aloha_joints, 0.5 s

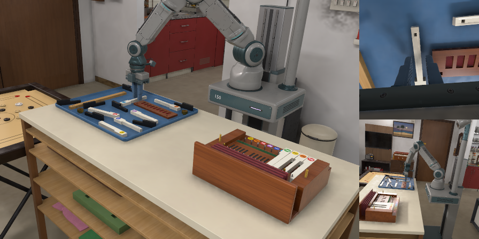R joints 25 42 -26 107 29 37 112, 413 -350 29, 0 -1 -100, 0 100 -1, 23. Torso joints 521. Base. Camera 1388 765 551, -69 -60 -39, -67 74 4
[0.435, 0.734, -0.452, 1.869, 0.503, 0.645, 1.951, 0.21, 0.521, 0.000, 0.000, 0.000]

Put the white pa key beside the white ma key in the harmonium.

[0.440, 0.745, -0.445, 1.870, 0.511, 0.633, 1.944, 0.21, 0.521, 0.000, 0.000, 0.000]
